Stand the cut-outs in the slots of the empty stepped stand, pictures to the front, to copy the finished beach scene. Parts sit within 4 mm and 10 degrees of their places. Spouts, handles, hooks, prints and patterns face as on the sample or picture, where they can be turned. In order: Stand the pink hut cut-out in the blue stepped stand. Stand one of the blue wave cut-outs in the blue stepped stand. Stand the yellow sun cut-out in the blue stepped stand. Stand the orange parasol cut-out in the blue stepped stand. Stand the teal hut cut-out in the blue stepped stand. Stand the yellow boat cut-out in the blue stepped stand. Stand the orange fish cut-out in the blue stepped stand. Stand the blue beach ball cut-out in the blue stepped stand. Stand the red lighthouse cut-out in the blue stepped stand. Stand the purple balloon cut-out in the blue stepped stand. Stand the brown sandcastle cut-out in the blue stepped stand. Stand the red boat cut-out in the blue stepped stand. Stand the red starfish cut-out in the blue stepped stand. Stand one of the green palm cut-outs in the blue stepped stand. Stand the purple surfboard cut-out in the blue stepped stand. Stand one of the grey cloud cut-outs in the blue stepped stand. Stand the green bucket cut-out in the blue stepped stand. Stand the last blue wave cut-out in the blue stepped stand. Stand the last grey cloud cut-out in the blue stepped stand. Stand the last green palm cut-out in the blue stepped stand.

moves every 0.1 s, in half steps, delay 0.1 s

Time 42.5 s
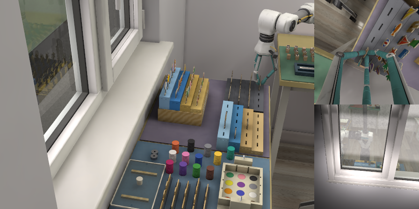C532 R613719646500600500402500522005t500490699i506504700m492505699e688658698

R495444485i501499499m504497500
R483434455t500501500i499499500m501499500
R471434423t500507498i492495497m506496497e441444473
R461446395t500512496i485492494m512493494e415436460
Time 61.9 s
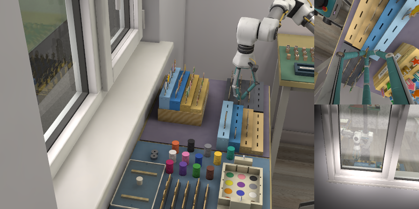C532 R581710598501600501402501521000t500491699i504502699m496502699e641636667

hold
hold
hold
R498502501
R496506501
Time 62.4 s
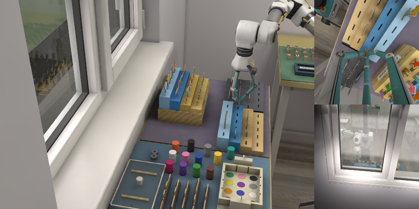C532 R580712597500600500402500521000t500491699i504502699m496502699e639637667

R498510501501500502500
R499514498501500504500
R504514494505498509500
R506516492510498511500
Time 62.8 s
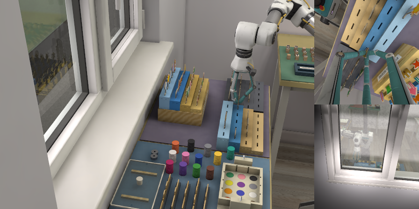C532 R580714598499600501402499521000t500491699i504502699m496502699e639638667

R506510492
R504504494
hold
R501498497501500502500
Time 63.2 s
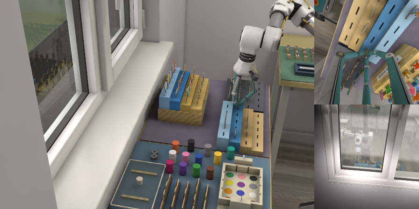C532 R580716597494600505402494520000t500491699i504502699m496502699e639638667

R501498497
hold
Rt500496499i503502499m497502499
Rt500497499
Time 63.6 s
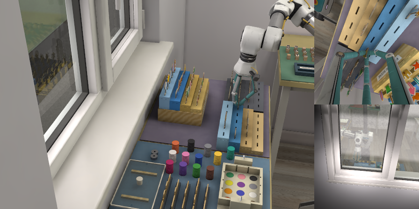C532 R580716597494600505402493520000t500491699i504502699m496502699e639637667

Rt500497499i504502500m497502499
Rt500495500i506503501m495503500
Rt500493501i506503501m494503501
Rt500494502i506503501m494503501
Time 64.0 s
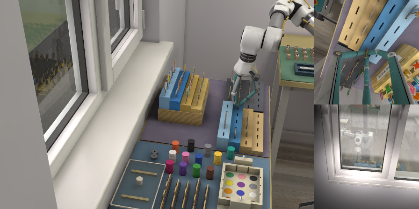C532 R580716597494600505402493520010t500486697i509505699m492505698e639638667

Ri506503501m494504501
Rm495503501
hold
Ri501501500
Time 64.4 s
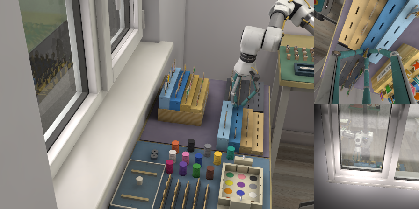C532 R580716597494600505402493520025t500480699i516509700m484509700e639638667

hold
hold
R499480498
R496460499
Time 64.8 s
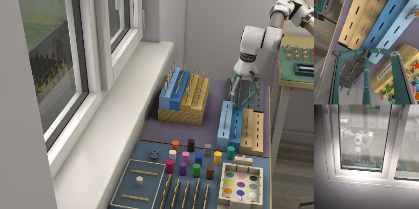C532 R580716597494600505402493520027t500480699i517510700m483510700e639638667

R499440503499500498500e511478494
R506436513
R524444534497500497500
R540456558497502497500
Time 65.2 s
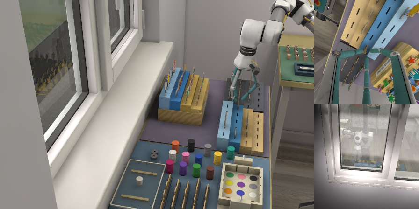C532 R580708598494600505402494520027t500480699i517510700m483510700e641634666

R557476582496502495500
R564498593496500495500e581528574
R561528589496500495500
R555552577496500495500
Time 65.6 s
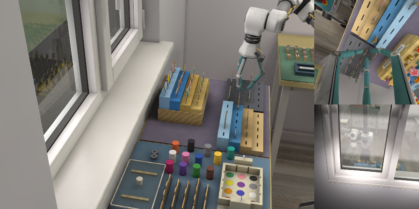C532 R588703610496600502402496521027t500480699i517510700m483510700e652636676

R538572553498500494500
R523578530498500494500
R510570511
R505554503
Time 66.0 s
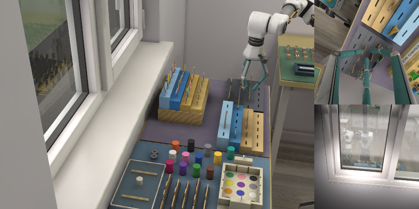C532 R595714621499600500402499521027t500480699i517510700m483510700e661644686

R502530499
R501512497e501504504
hold
hold
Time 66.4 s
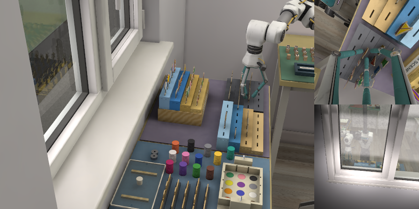C532 R596722622500600500402500521027t500480699i517510700m483510700e661648687

hold
R503502497t500503500i497498500m503498500
R505506496t500505500i495497500m505497500
Rt500505500i495497500m505497500
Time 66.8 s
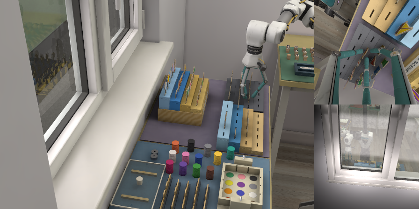C532 R596722622500600500402500521025t500481699i517509700m484509700e661647687

Rt500505500i495497500m505497500
Rt500505500i495497500m505497500
R503496497t500505500i495497500m505497500
R503492497t500505500i495497500m505497500
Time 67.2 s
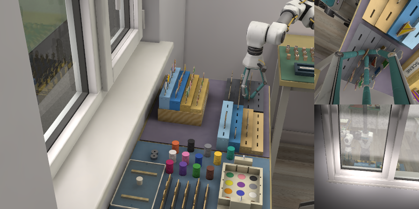C532 R596723622500600500402500521010t500488699i510505700m491505700e661647687

R501484497t500501500i495497500m505497500
R501462496t500502499i497498499m503498499
R497438490t500508497i493495496m508495496
R488416468t500513495i487492493m513492493
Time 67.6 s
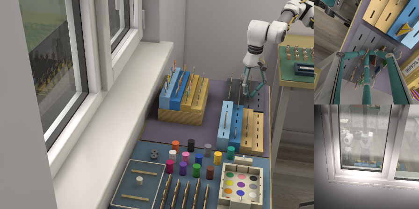C532 R597721622500600500402500521003t500490700i506504700m495504701e661647687

R477404442t500515494i484490492m516490492e462448456
R463414413e439442436
R454430391i485489492m515489492e426444423
R450456380e414456412
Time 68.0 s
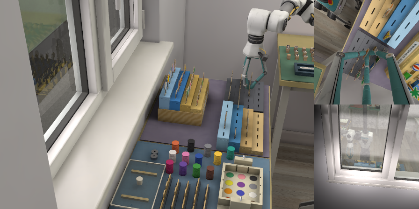C532 R593706614500600500402500521000t500492699i505503699m496503699e656638680

R446474373e416466410
R446492373
R446506373
R452526385
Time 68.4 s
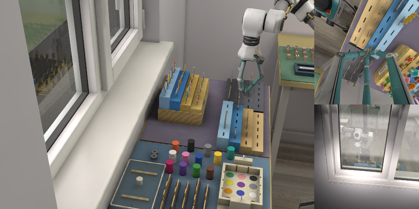C532 R584700593500600500402500521000t500492699i505503699m496503699e641631664

R459544402
R472554433e453520454
R485552461m514488493
R494538483
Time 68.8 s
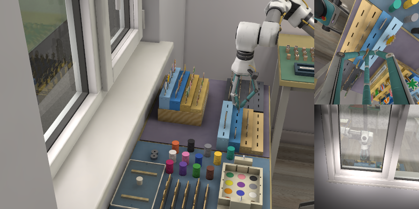C532 R576707576501600500402501521000t500492699i505503699m496503699e629632650

R500522494
hold
hold
Rt500513495i486488493m514488492
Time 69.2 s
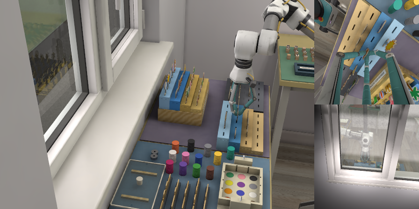C532 R575712574500600500402500521000t500492699i504503699m496503699e627634649

hold
hold
R499500498
R499504498
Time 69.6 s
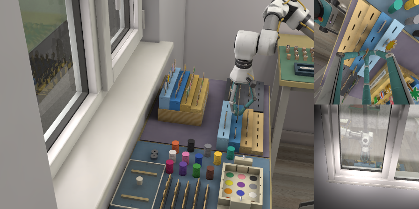C532 R575712574500600500402500521000t500492699i505502699m496502699e627634649

R499510498
R501514497501502502500
R501516497503502503500m513488493
R503516497504502505500
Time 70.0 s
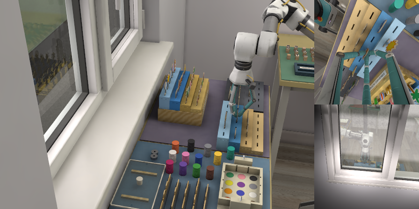C532 R575714574500600500402500521000t500492699i505502699m496502699e627634649

R503512495
hold
hold
hold
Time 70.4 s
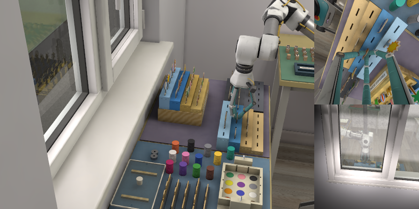C532 R575716574498600501402498522000t500491699i505502699m496502699e627635649

hold
Rt500497499i503502499m497502499
hold
Rt500497499i503502499m497502499
Rt500495500i504502500m496502500
Rt500495501i506503501m494503501
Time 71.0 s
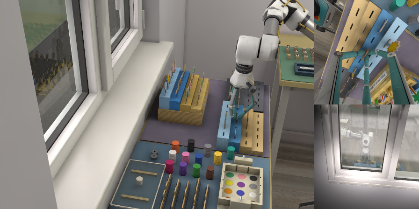C532 R575716574498600501402498522006t500488698i507504698m493504698e627635649

Ri507504501m493504501
Ri505503501m495503501
Rt500499501
hold
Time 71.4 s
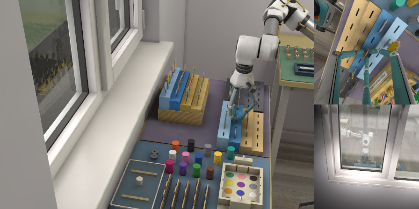C532 R575716574498600501402498522020t500483699i514508699m486508699e627635649

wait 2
R499478498
R499458503
R504442520
R518444542e531484532
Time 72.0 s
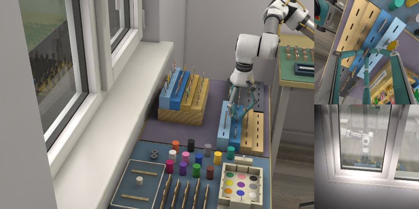C532 R575714574498600501403498522022t500482700i515508699m485508699e627634649

R531454576e550486557
R543462598
R548474613499500498500
R551482618
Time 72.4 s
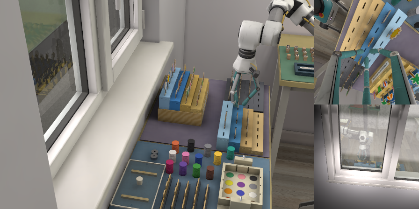C532 R579706585497600501402497522022t500482700i515508699m485508699e635631658

R550492620e580526590
R552498620501500497500e584526584
R551506618
R551516616499500498500
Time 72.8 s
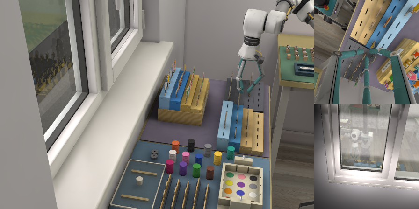C532 R587704606498600500402498522022t500482700i515508699m485508699e650634674

R547530613499500498500
R543544606
R536558583501498497500e562552549
R527566556
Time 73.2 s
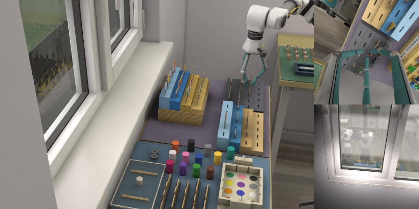C532 R595708626499600500402499522022t500482700i515508699m485508699e665643687

R515564527
R505552509
R502532499
hold
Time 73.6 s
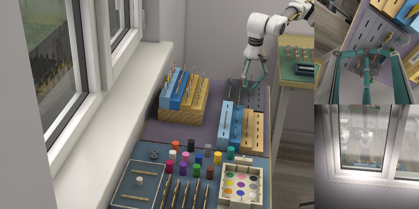C532 R599720634500600500402500521022t500482700i515508699m485508699e670649691

R501502497
hold
hold
R503502497t500505500i497498501m504498501
R507506496
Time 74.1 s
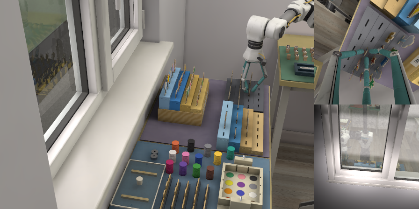C532 R599722634500600500402500521022t500482700i515508699m485508699e670650692

Rt500505500i496498500m504498500
Rt500505500i495497500m505497500
Rt500505500i495497500m505497500
Rt500505500i495498500m505497500
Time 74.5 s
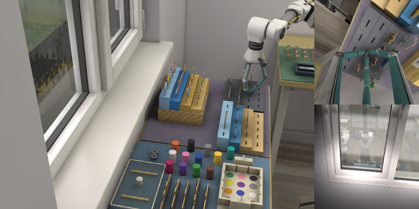C532 R599723633500600500402500521010t500489700i511506700m490506700e670651692

R502494499t500500499i494497499m501499499
R501486497t500500499i494496499
R500470494t500506498i496497498m506496497
R499454485t500513496i493495496m513492495
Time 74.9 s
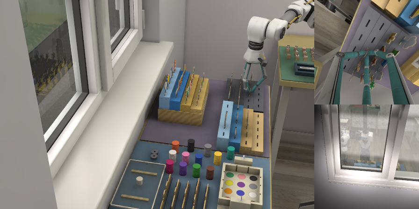C532 R599722634500600500402500521004t500490700i505504700m493504700e670651692

R498446456t500517494i487491493m518489492
R497446427i485489492e462456468
R496456398m515488493e443450455
R495468382t500514495e434450448
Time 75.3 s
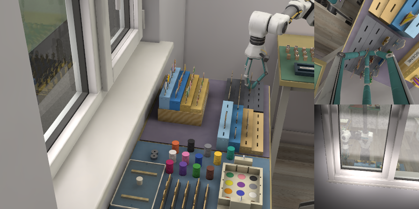C532 R599714628500600500402500521000t500493699i504504699m496504699e667646689

R494478372i486489493e426458442
R493486370e423464437
R493494370e423468433
R493500370m515487493e425468426
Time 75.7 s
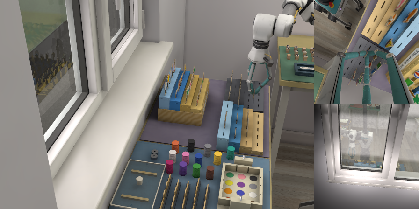C532 R598710607500600501402500521000t500493699i504504699m496504699e655637678

R495506369
R494512372
R495520382i487488493m514487492
R496526398
